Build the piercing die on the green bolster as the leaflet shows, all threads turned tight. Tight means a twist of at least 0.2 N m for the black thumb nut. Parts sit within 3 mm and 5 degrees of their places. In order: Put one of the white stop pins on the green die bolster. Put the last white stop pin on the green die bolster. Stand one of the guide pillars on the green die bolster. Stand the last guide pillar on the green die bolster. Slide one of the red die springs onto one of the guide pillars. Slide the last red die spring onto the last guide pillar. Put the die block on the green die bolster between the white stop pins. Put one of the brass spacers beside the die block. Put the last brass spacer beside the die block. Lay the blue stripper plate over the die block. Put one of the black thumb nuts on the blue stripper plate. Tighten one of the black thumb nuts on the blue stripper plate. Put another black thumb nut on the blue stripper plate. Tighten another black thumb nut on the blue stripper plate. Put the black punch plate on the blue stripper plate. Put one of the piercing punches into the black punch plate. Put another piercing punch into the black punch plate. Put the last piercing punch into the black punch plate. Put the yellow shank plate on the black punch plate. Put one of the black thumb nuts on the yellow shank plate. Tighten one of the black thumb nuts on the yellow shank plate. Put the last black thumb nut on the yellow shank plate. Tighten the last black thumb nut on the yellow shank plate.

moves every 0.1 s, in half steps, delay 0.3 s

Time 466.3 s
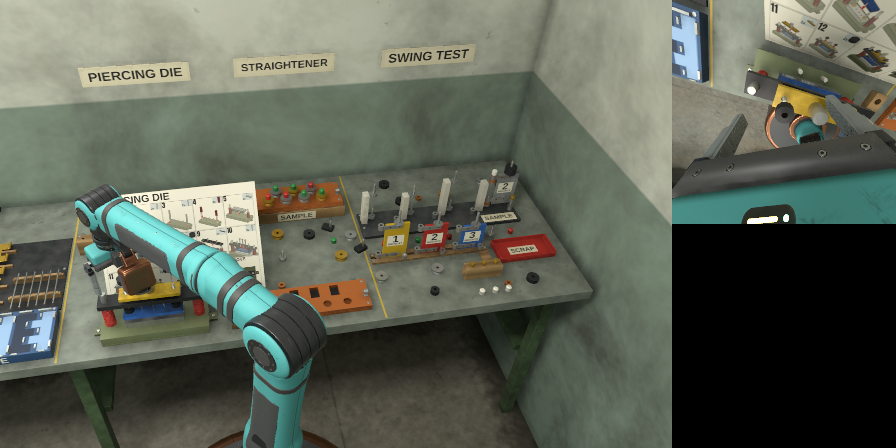C541 R380778511500600500575500567110

R501498499501500501460
R501498499500500500460
R501498499500500500460
R501498499500500500460
R501498499500500500460
R501498499500500500470
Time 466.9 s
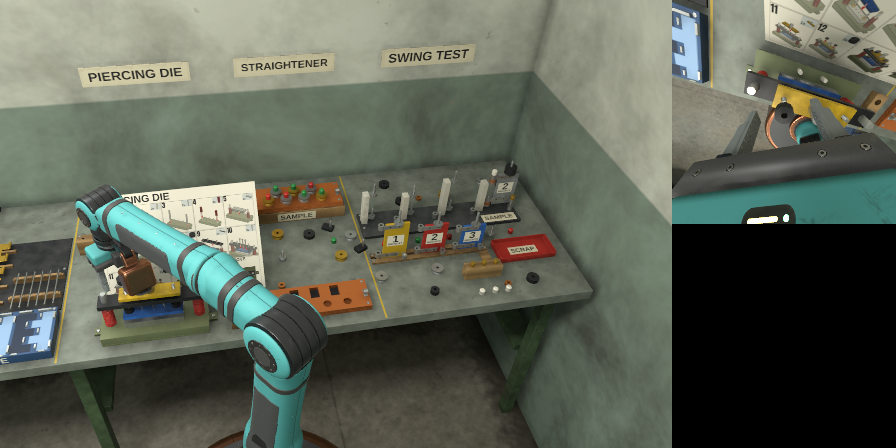C541 R380778511500600500575500567070

hold
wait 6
R502498496501496499500
hold
hold
R500498497500498500500
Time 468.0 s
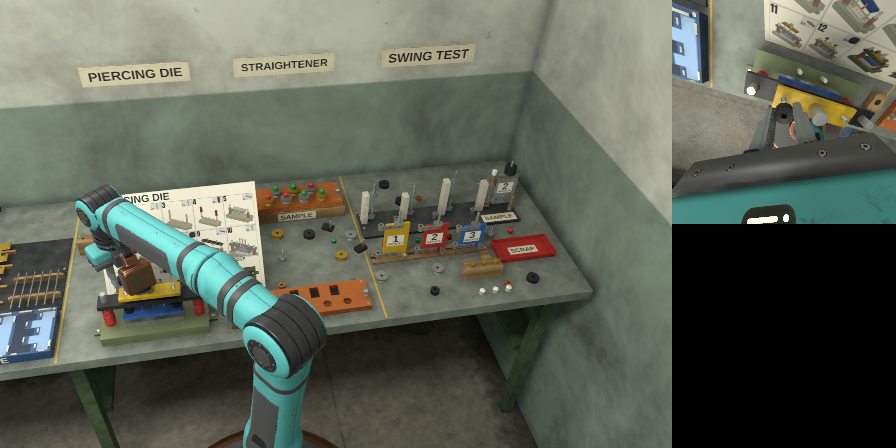C541 R380778511500600500575500567025

hold
hold
hold
R501496499
R501494499
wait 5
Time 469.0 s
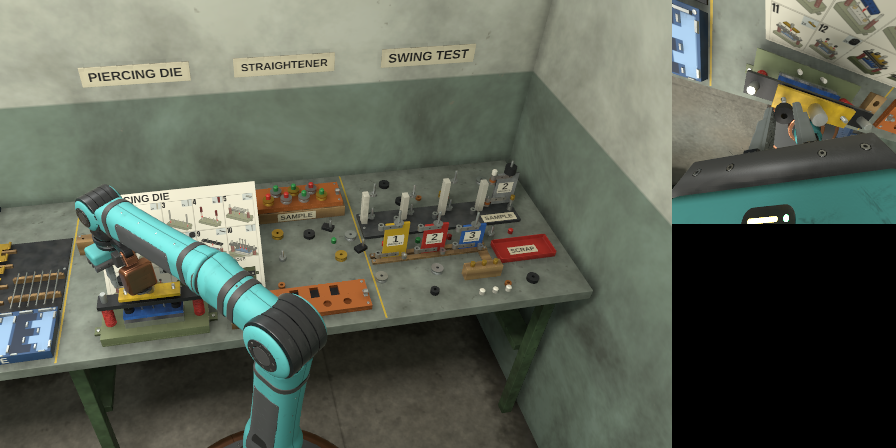C541 R380778511500600500573500568025

R501496499500500500540
R501496499500500500540
R501496499500500500540
R501498499500500500540
R501498499500500500540
R502498496500500500522
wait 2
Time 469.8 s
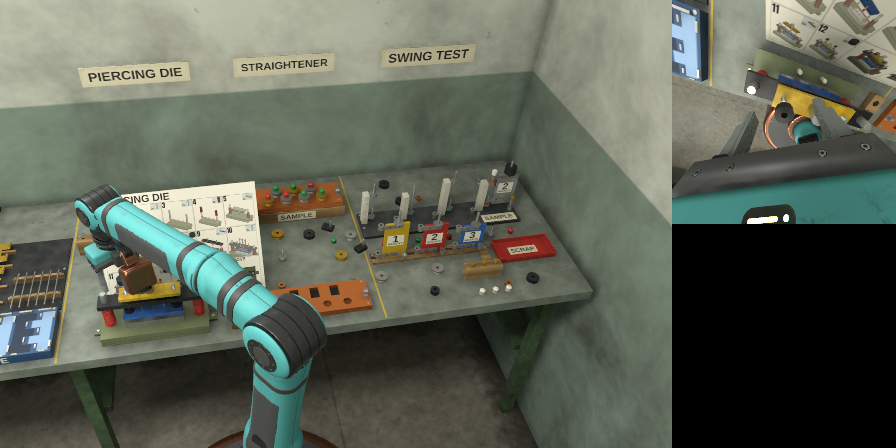C541 R380777511500600500573500568088

R501498499
hold
hold
R501500499501500501460
R501500499501508501460
R504500499501546501460
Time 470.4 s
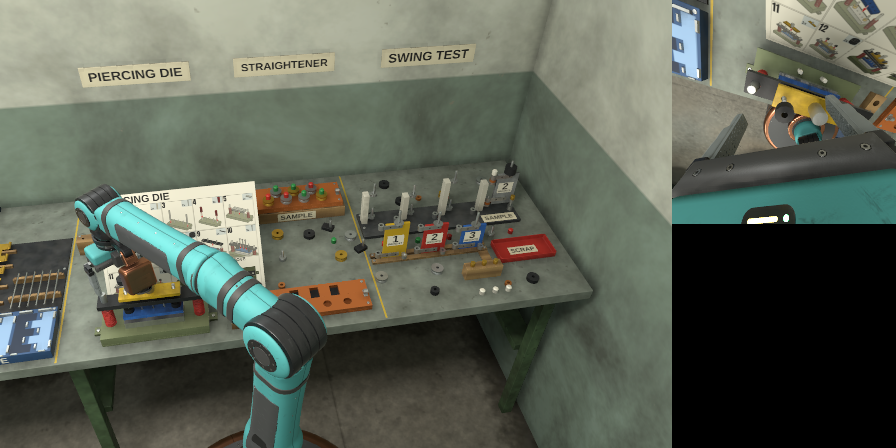C541 R380777511500600500573500568110

R503500500500590500460
R503500500499624501500
R501498499499640501500
R501498499500646500500
R502498496500648500500
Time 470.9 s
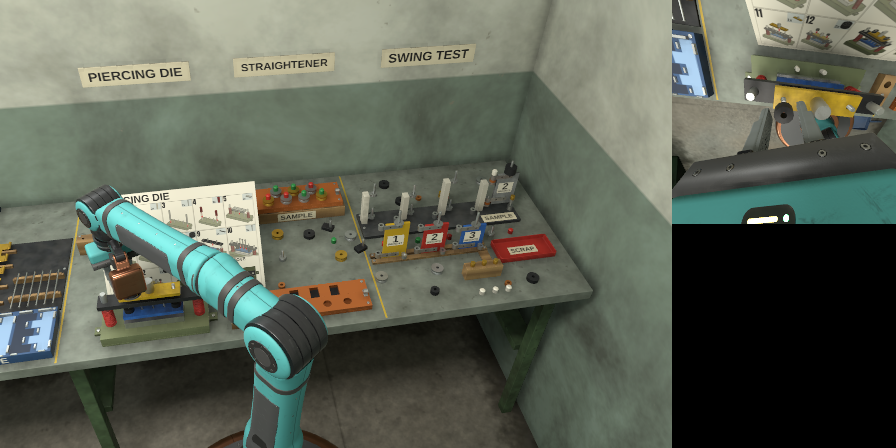C541 R380778511500600500590500544034

R501498499501648501500
R501498499501646501500
R501498499501646501500
R501498499500646503500
R501498499500648503500
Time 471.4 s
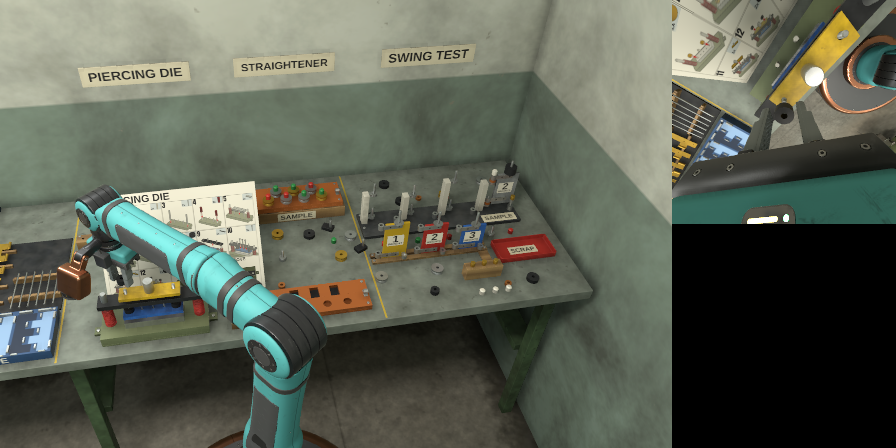C541 R380778511500600500584500446034

R503496497500648503500
R503498497500648500500
R500498497500646500500
R500498497500646500500
R500498497500646500500
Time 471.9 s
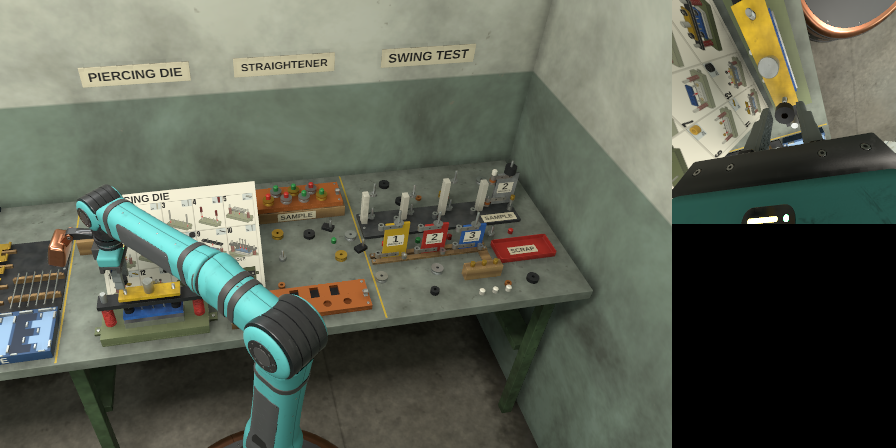C541 R380778512500600500496500400034

R501498499500648500500
R501498499500648500500
R501498499500648500500
R501498499500646500500
R501498499500646500500
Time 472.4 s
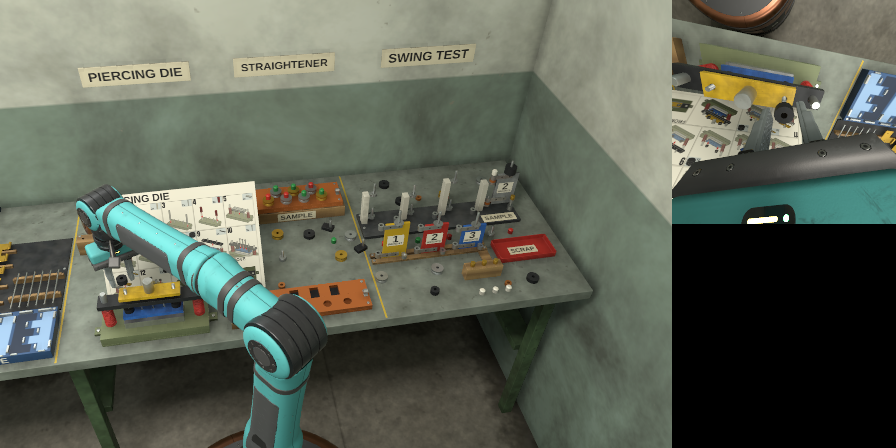C541 R380778511500600500412500453034

R501498499500646500500
R501498499500648500500
R503496497500648500500
R503498497499648499500
R500498497499646499500
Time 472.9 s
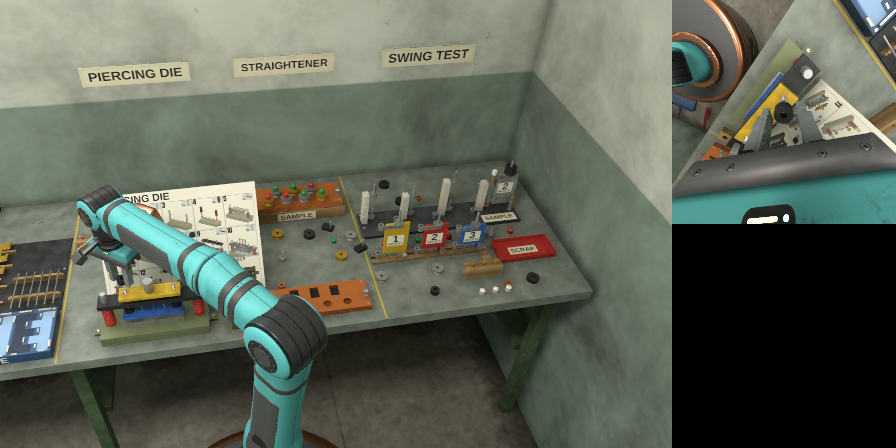C541 R380778512499600500414499552034

R500498497499646499500
R501498499500632500500
R501498499500554500500
R501498499500466500477
R501498499500396500500
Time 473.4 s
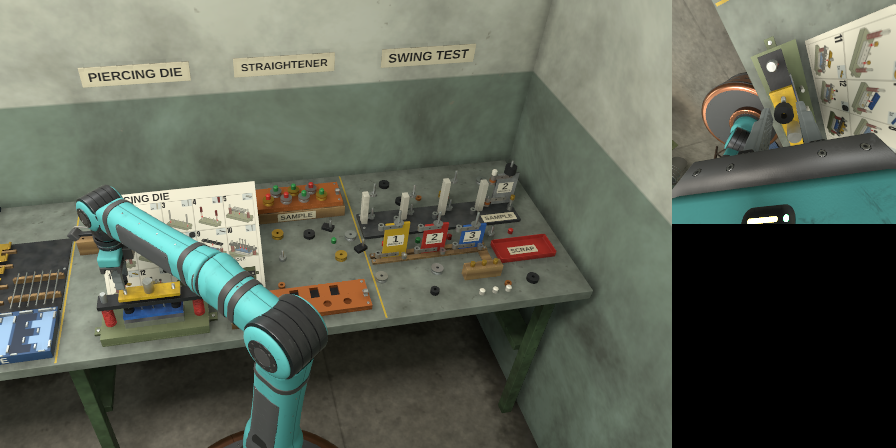C541 R380778511500600500501500600034

R501496499500366500500
R501496499500354500500
R501496499500352500500
R501496499500352500500
R501496499503352500500
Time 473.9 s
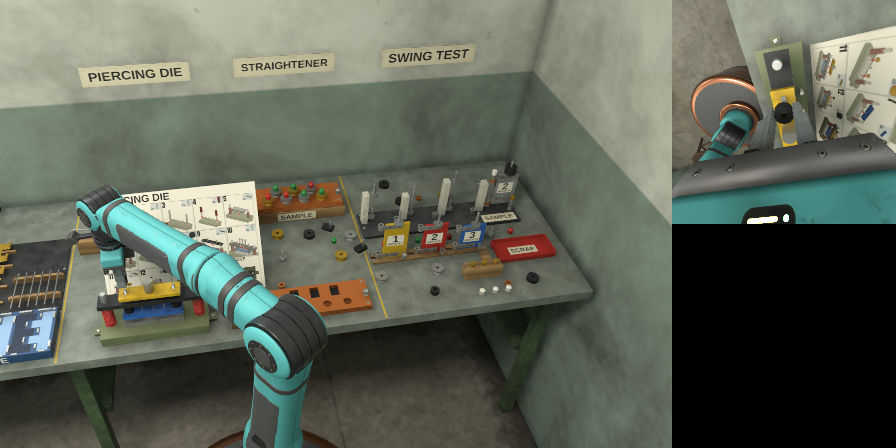C541 R380778511500600500467500594025

R501496499503352500500
R501496499501352501500
R501496499500352500500
R501496499500352500500
R501496499500350500500
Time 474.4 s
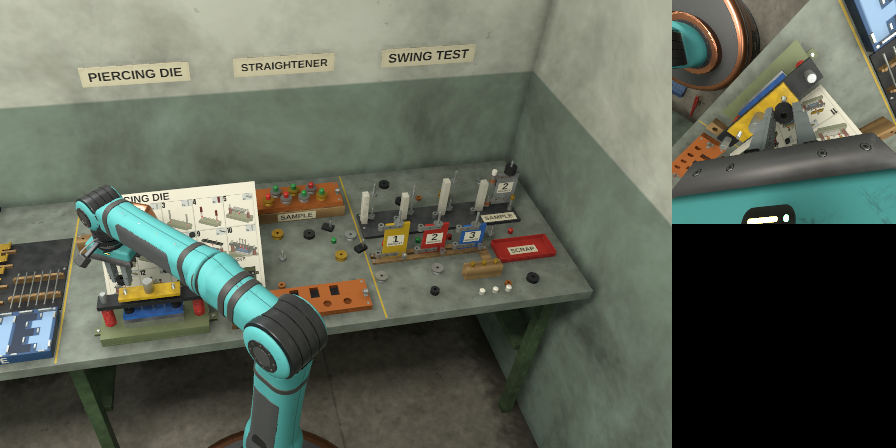C541 R380778511500600500402500518025

R501496499500350500500
R501496499500352500500
R501496499501352501500
R501496499501352501500
R501496499500352500500
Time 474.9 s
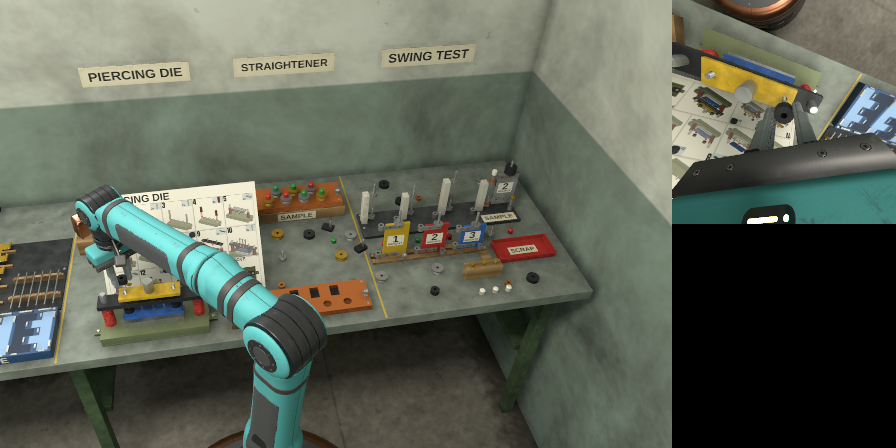C541 R380778511500600500435500424025

R501496499500352500500
R501496499500352500500
R501496499500352500500
R501496499500352500500
R501496499500352500500
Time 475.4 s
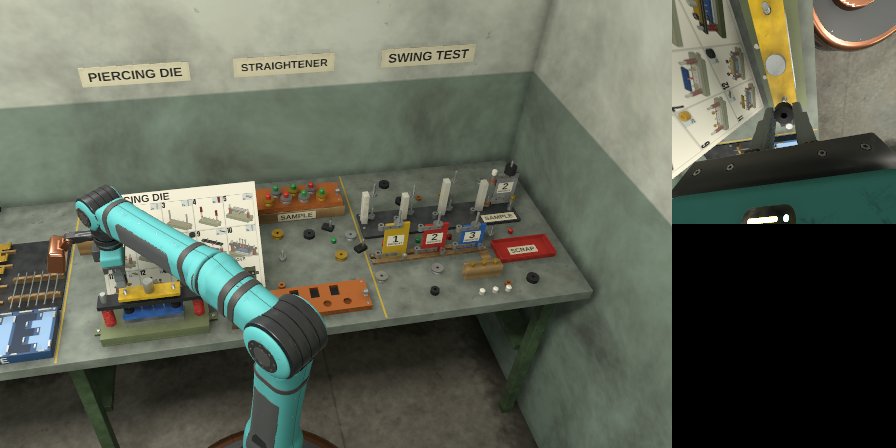C541 R380778511500600500533500406025

R501496499501350499500
R501496499501350499500
R501496499500358500500
R501494499500398500500
R501492499
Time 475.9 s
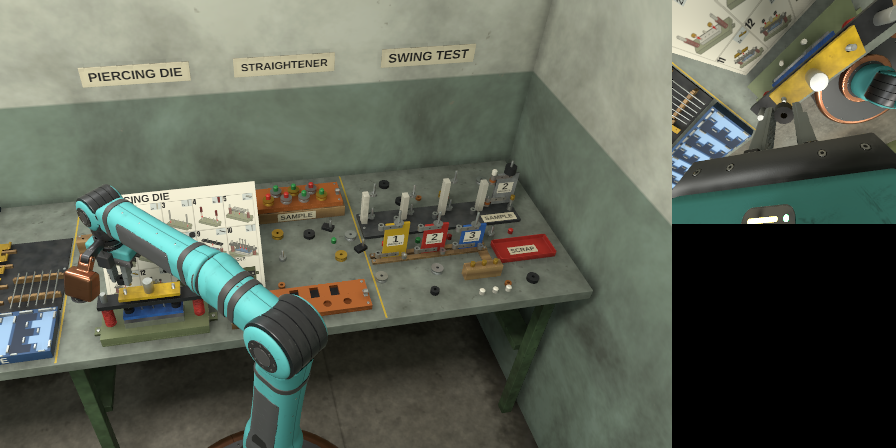C541 R380778511500600500598500482025

hold
hold
hold
hold
R501494499
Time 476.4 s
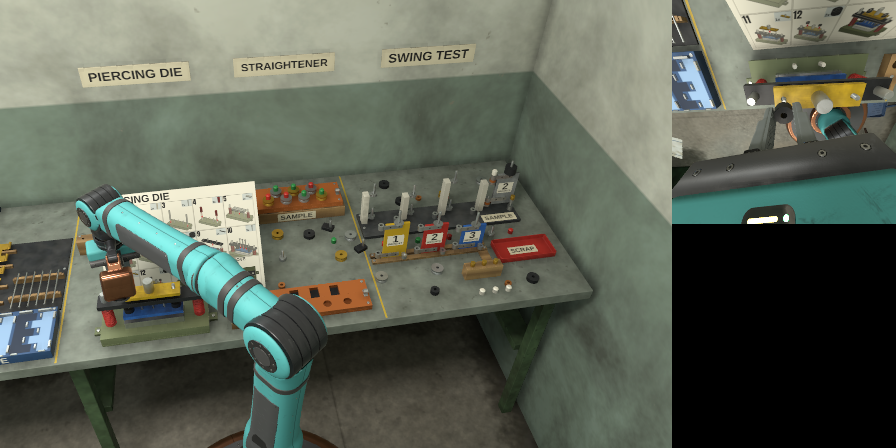C541 R380778511500600500593500536025

R501498499500498500510
hold
hold
hold
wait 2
R501498499501548501500
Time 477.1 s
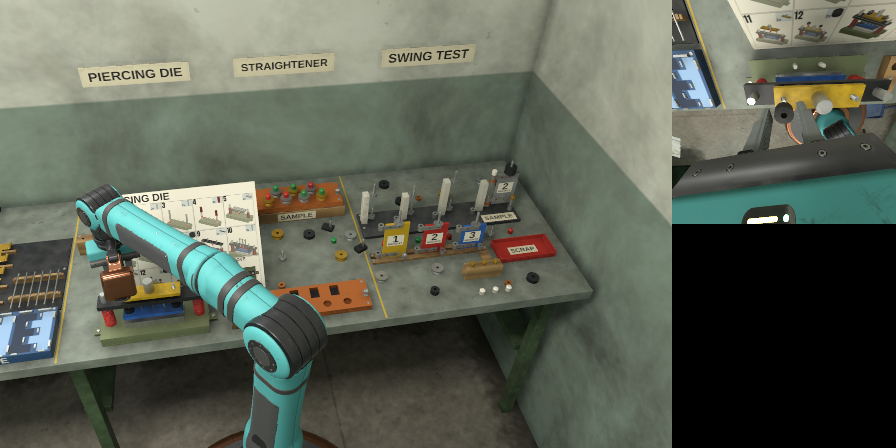C541 R380778511500600500593500537035

R501498499501594501500
R501498499500630500500
R501498499500642500500
R501498499500646500500
R503498497500648500500
R503498497500648503500
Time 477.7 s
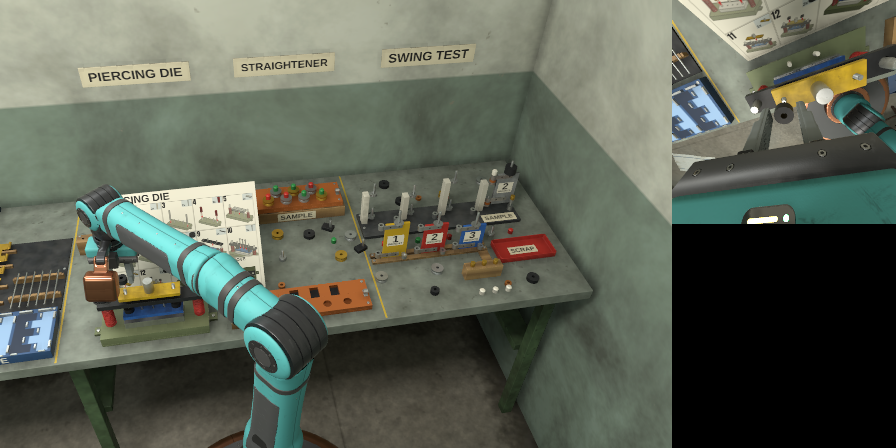C541 R380778511500600500600500498035

R501498499500648503500
R501498499501648501500
R501498499500648500500
R501498499500648500500
R501498499500648500500
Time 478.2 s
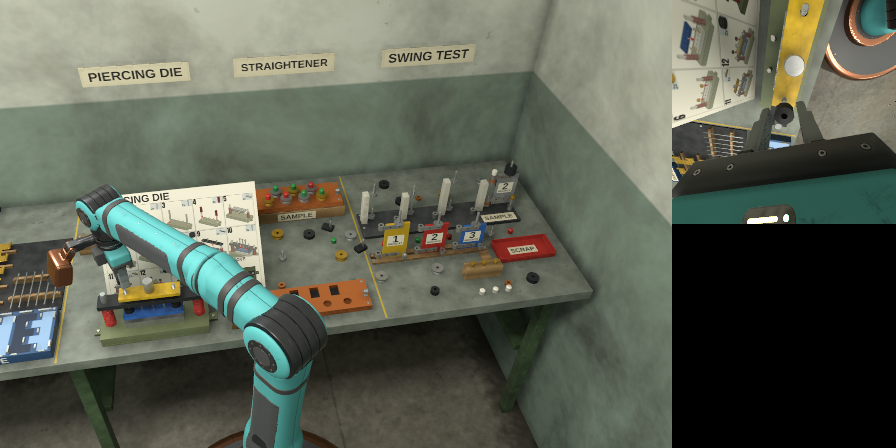C541 R380778511500600500549500413035

R501496499501650501500
R502496496501650501500
R502496496501648501500
R500498497500648500500
R501498499500648500500
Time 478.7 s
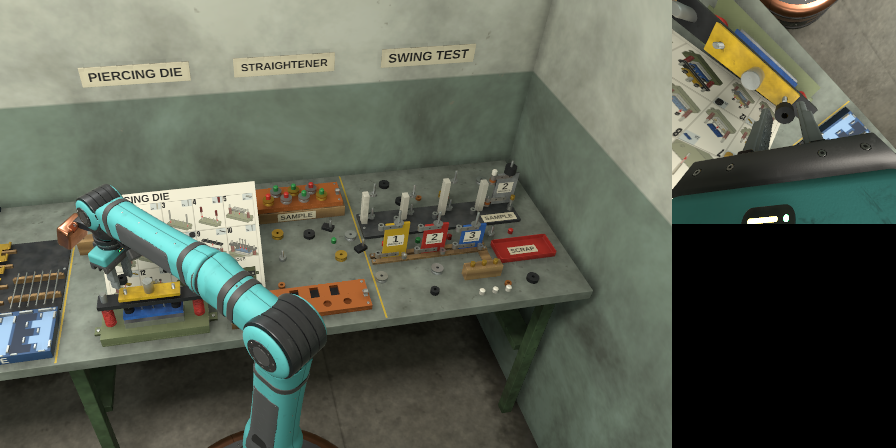C541 R380778512500600500449500414035

R501498499500648500500
R501498499500648500500
R501498499500648500500
R501498499500648500500
R501498499500648500500
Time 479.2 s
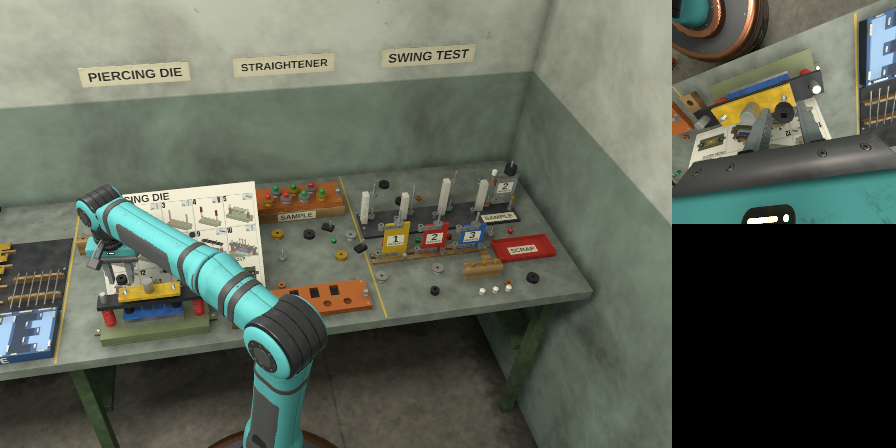C541 R380778511500600500400500501035

R501498499500648500500
R501498499500648500500
R501498499499648501500
R501498499499634501500
R501498499499556499500
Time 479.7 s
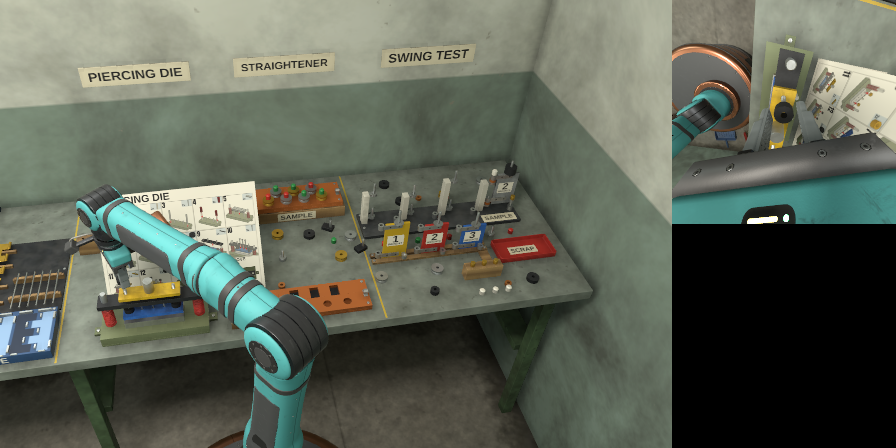C541 R380778511499600501451499587035

R500498497499466499477
R500498497499396499500
R501498499500364500500
R501498499500354500500
R501498499500352500500
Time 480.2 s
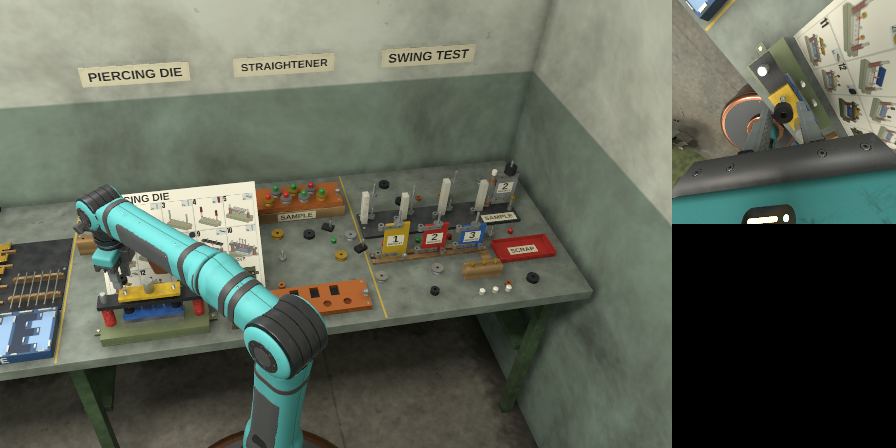C541 R380778511500600500512500599034

R501498499501352501500
R501498499501352501500
R503498497501352501500
R501498499501352501500
R501498499500352500500
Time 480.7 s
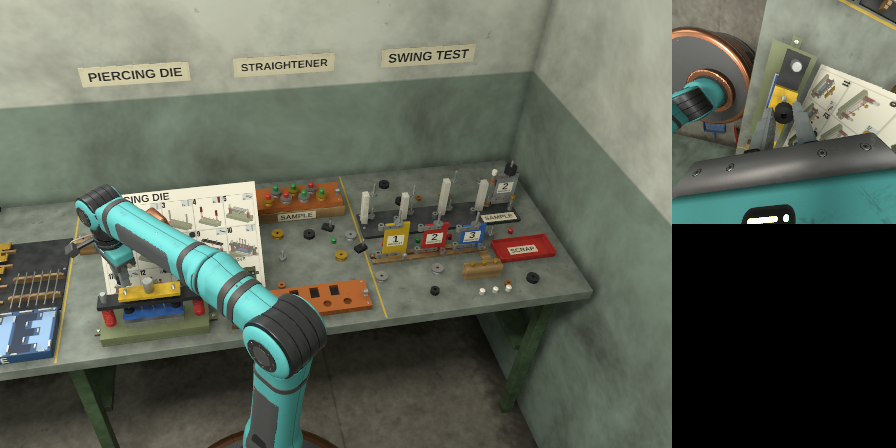C541 R380778511500600500424500565025

R501498499500352500500
R501498499500352500500
R501498499501352501500
R501498499501352501500
R501498499500352500500
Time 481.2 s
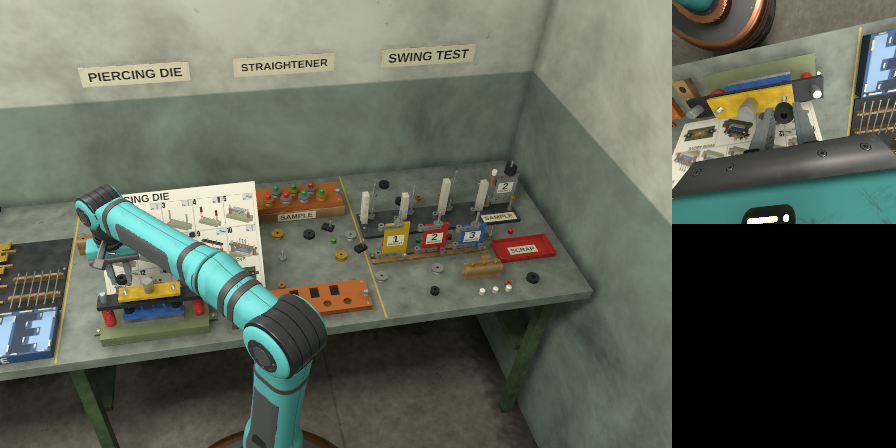C541 R380778511500600500406500467025

R501498499500350500500
R501498499500350500500
R501498499500352500500
R501498499500352500500
R501498499500352500500
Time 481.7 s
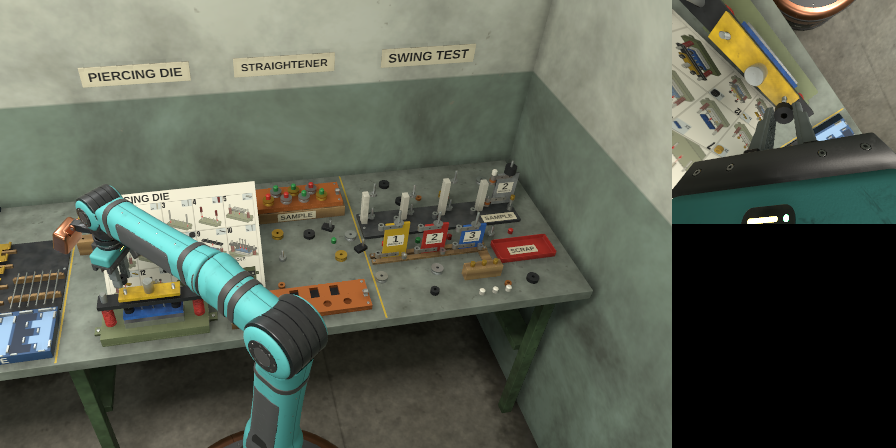C541 R380777511500600500482500402025

R501496499500352500500
R501496499501352499500
R501496499501352499500
R501498499501352499500
R501498499500360500500
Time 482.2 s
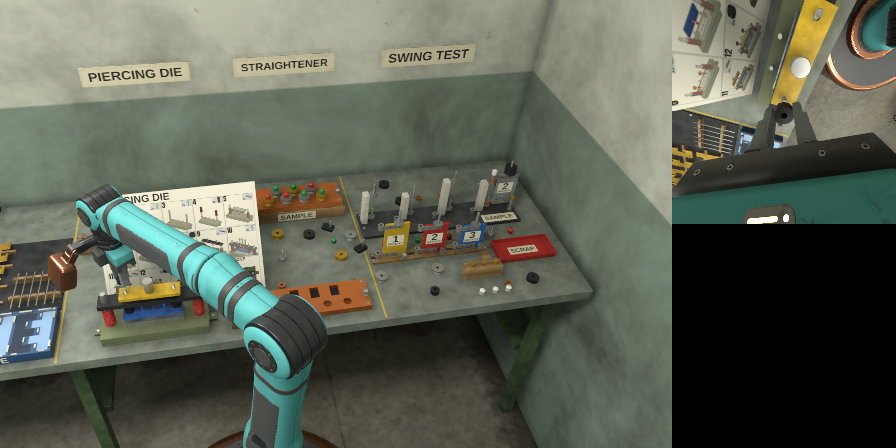C541 R380777511500600500576500435025

R501494499500398500500
R501492499500442500500
hold
hold
hold
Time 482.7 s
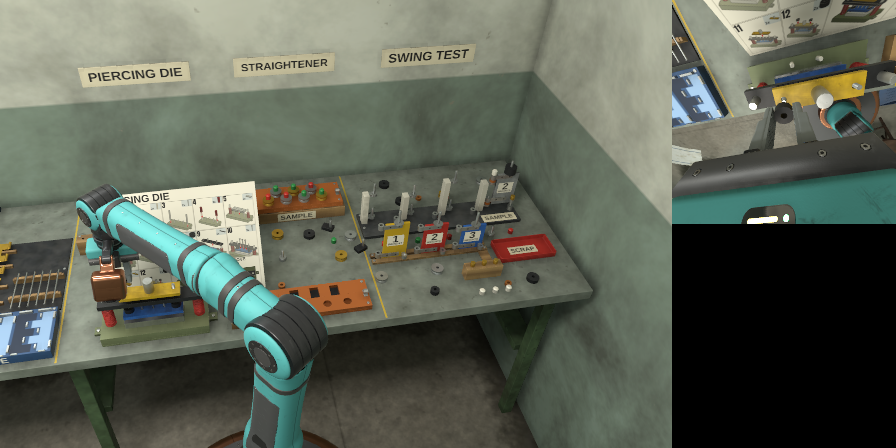C541 R380777511499600500596501527025

hold
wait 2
R502500496
R502504496
R500508497
R501512499
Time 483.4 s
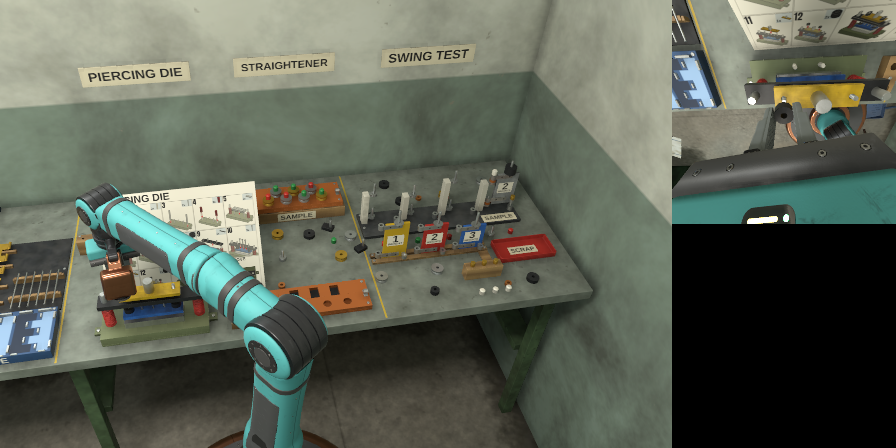C541 R380777511500600500593500537025

R501514499
R501498499
hold
hold
hold
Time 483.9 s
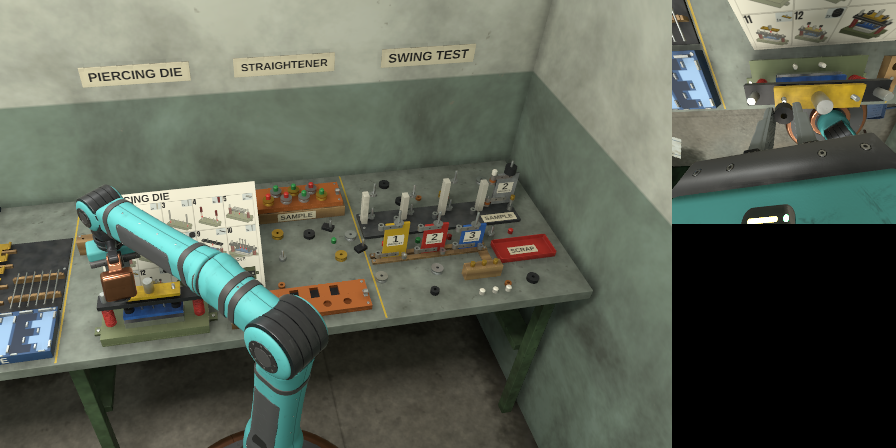C541 R380778511499600500593500537025

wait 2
R501494499
R501490499
R502488496
R503492492
R503494486
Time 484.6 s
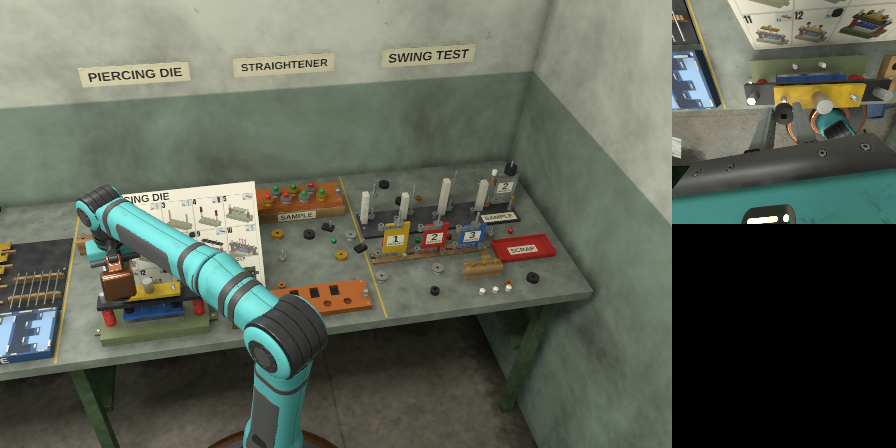C541 R380777511500600500593500537024

R505498485
R503502486
R503506489
R502508490
R502510493
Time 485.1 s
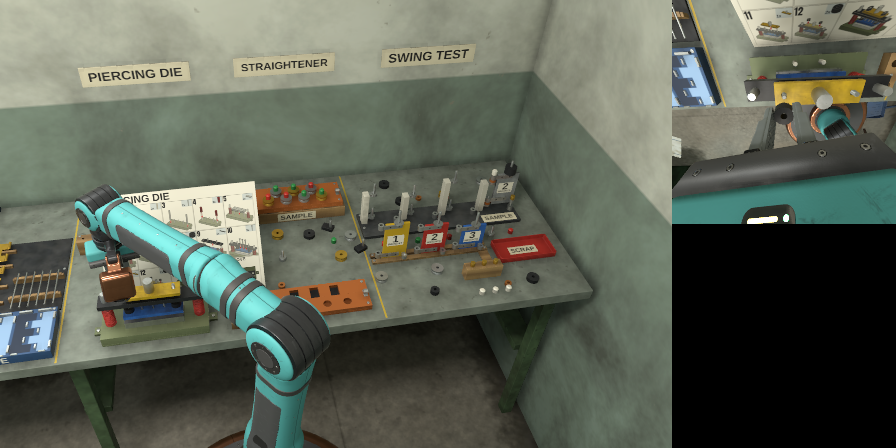C541 R380776510500600500593500537024

R502512496
R503512497
R501512499
R501512499
R501514499
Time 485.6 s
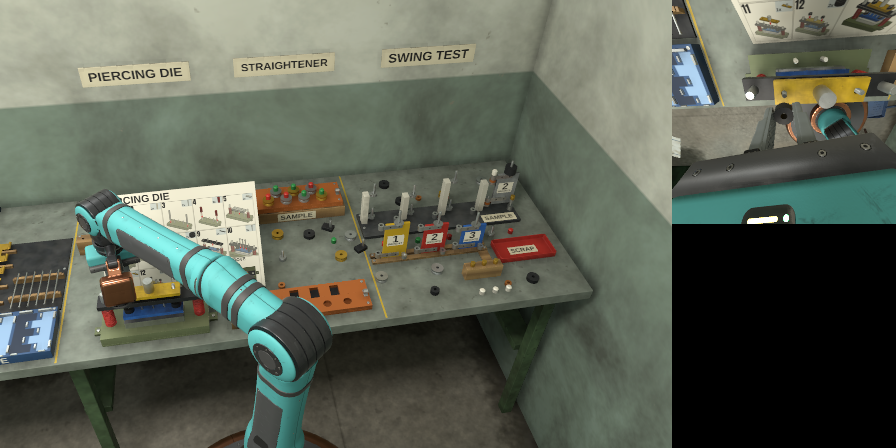C541 R380779508500600500593500537024

R501512499
R500510503
R500508506
R500506511
R500502511
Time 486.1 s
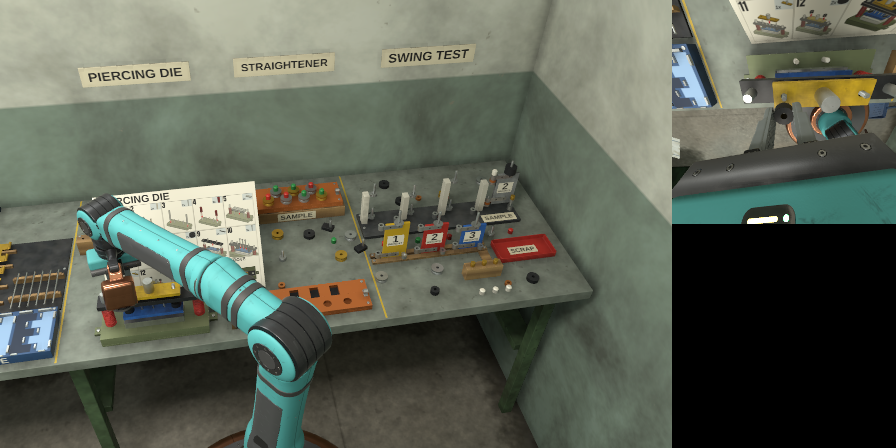C541 R381782508500600500593500537024

R500498511
R500498508
hold
hold
hold
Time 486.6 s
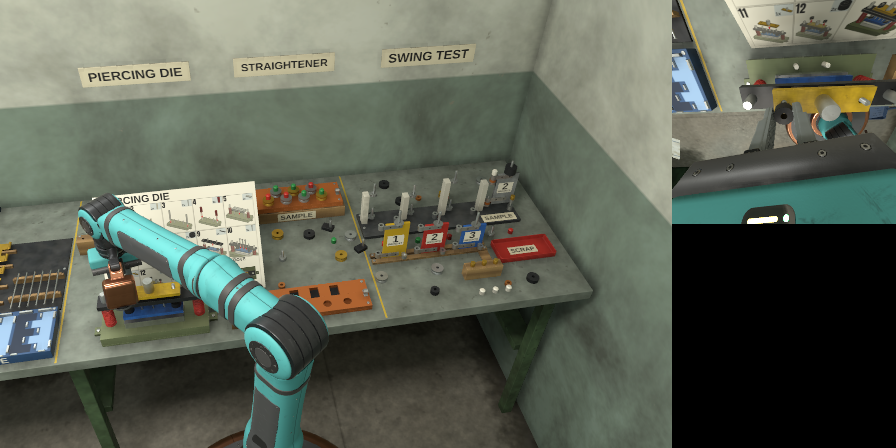C541 R380783511499600500593500537024

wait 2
R501502499
R501504499
R501508499
R501510499
R501512499
R501514499
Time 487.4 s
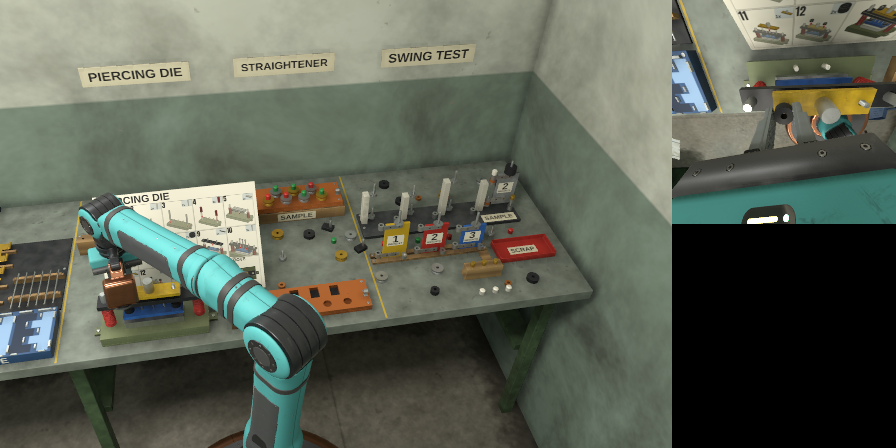C541 R380784511499600500593500537024

R501512499
hold
hold
hold
hold
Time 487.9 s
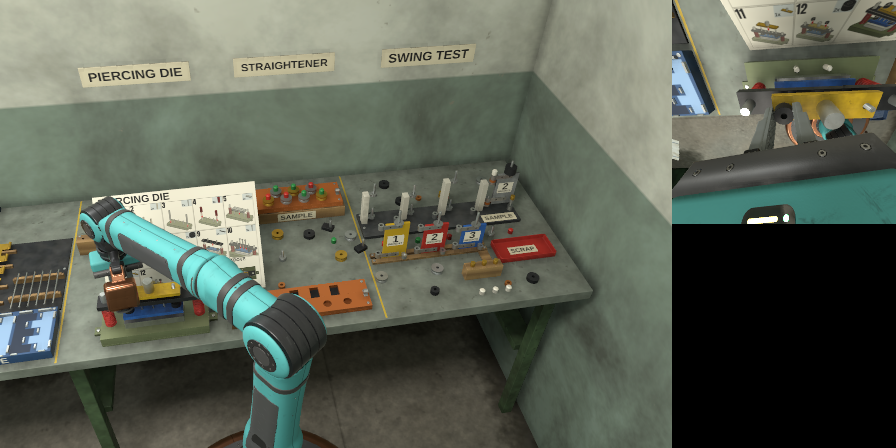C541 R380787511500600500593500537024

R501498499500546500500
R501500499500594500500
R500500497500630500500
R500500497500642500500
R500500497499646501500
R501500499500648503500
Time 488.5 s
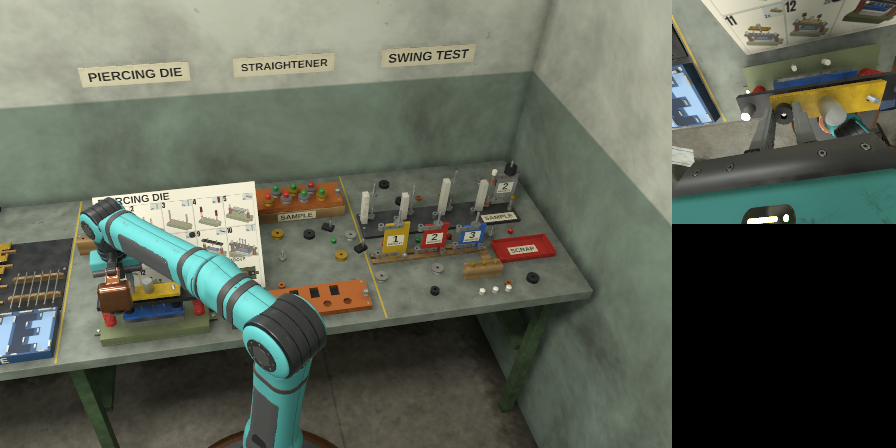C541 R380787511500600500599500517024

R501500499500648503500
R501500499501648501500
R501500499500648500500
R501500499500648500500
R500500497501648501500
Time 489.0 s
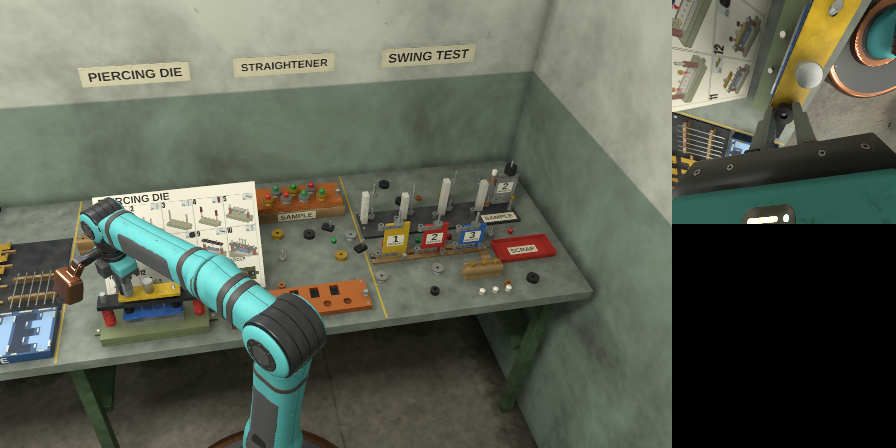C541 R380787511500600500566500425024

R500500497501648501500
R501500499501648501500
R501500499500648500500
R501500499500648500500
R501500499500650500500
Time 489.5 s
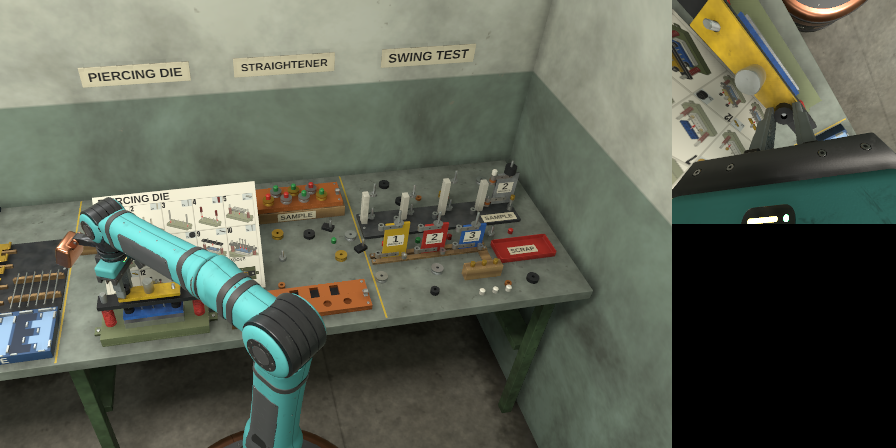C541 R380787511500600500468500405024

R501500499500650500500
R501500499500648500500
R501500499500648500500
R501500499500648500500
R501500499500648500500
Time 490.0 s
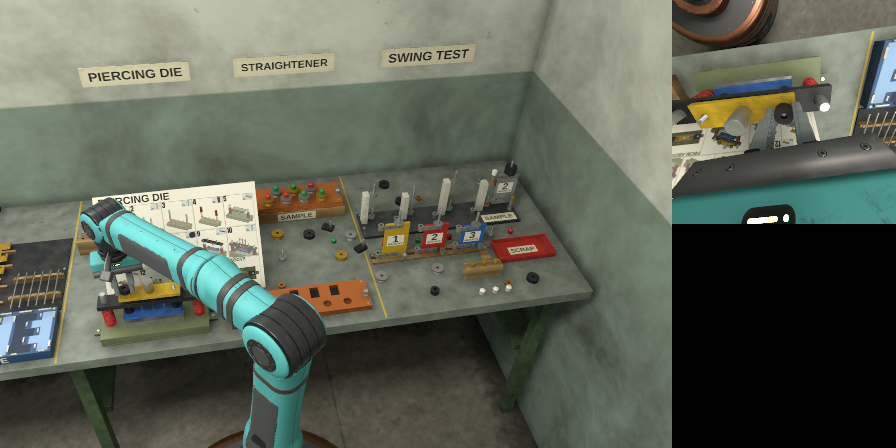C541 R380787511500600500402500480024

R501500499500648500500
R501500499500648500500
R501500499500648500500
R501500499500648500500
R501498499500642500500
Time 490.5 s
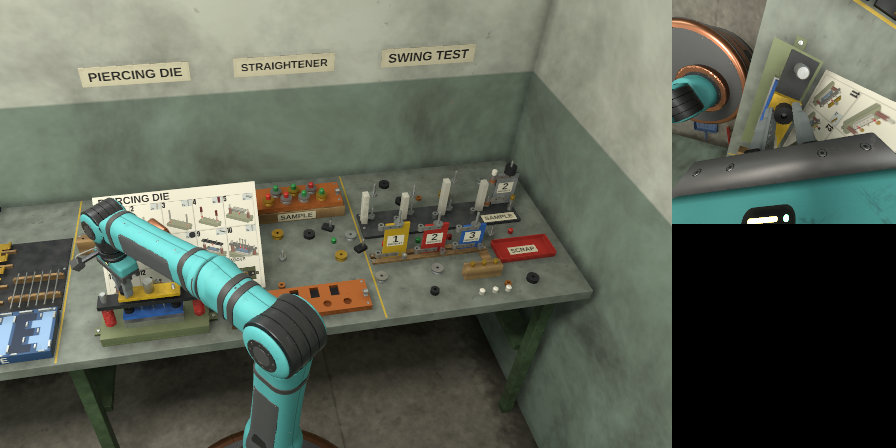C541 R380787511499600500434499575024

R501496499499602501500
R501492499499558501500
hold
hold
R501492499500502500500
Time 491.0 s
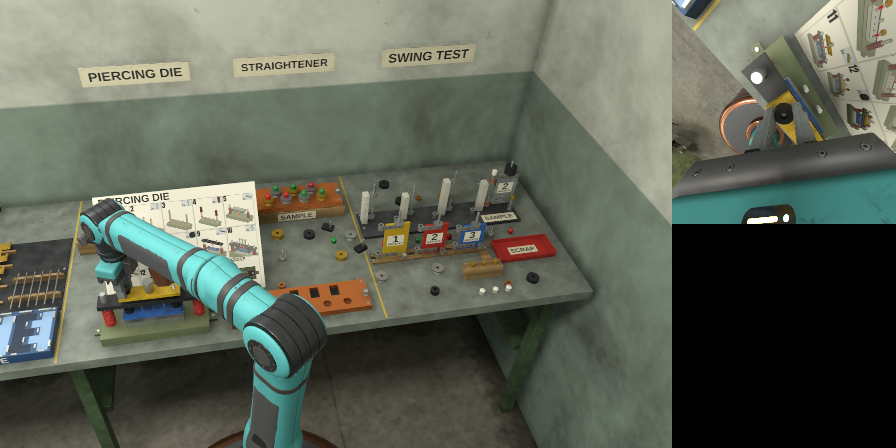C541 R380787511500600501526499597024

hold
hold
R500492497500500500510
R500494497500492500500
R503496497500454500500
R501500499500408500500
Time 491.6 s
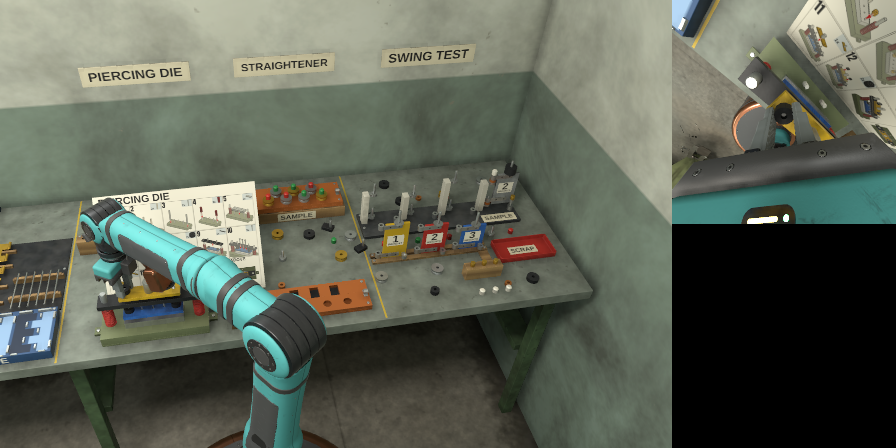C541 R380787511500600500535500594023

R501500499500374500500
R501500499500358500500
R501498499501354499500
R501498499503352500500
R501498499501352501500
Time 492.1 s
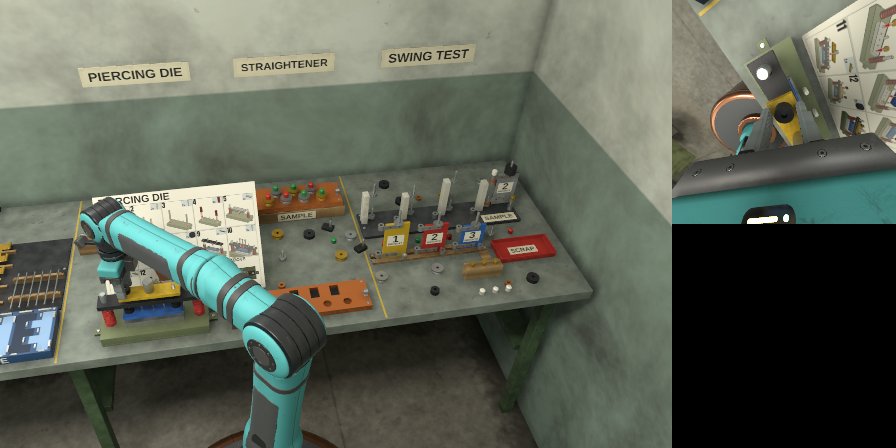C541 R380787511500600500496500600033

R503498497501352501500
R503498497500352500500
R503498497500352500500
R501498499500352500500
R501498499501352501500
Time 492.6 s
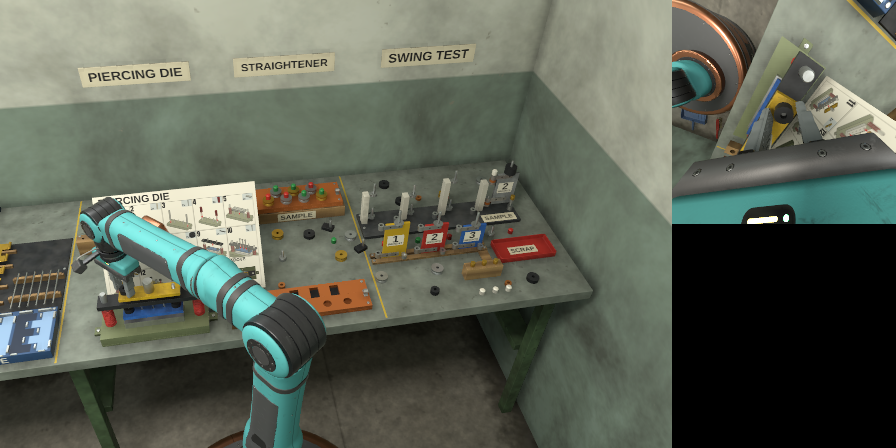C541 R380787511500600500412500548033

R501498499501352501500
R501498499501352501500
R501498499500352500500
R501498499500352500500
R501498499500352500500
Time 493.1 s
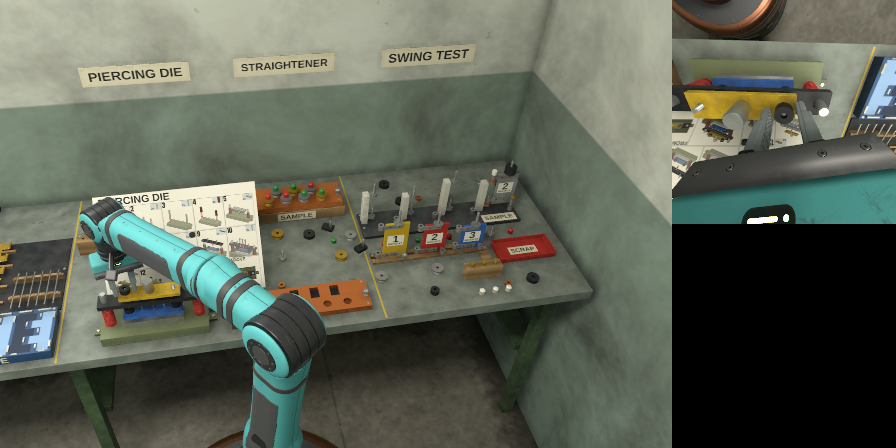C541 R380787511500600500415500448033

R501496499500352500500
R501496499500352500500
R501498499500352500500
R501498499500352500500
R501498499500352500500
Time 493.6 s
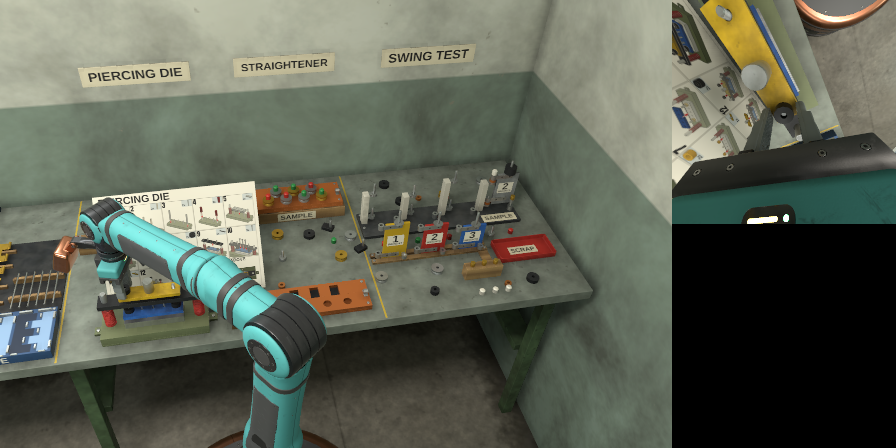C541 R380787511500600500503500400033

R501498499500352500500
R501498499500352500500
R500498497500352497500
R500498497501368499500
R500498497500444500500
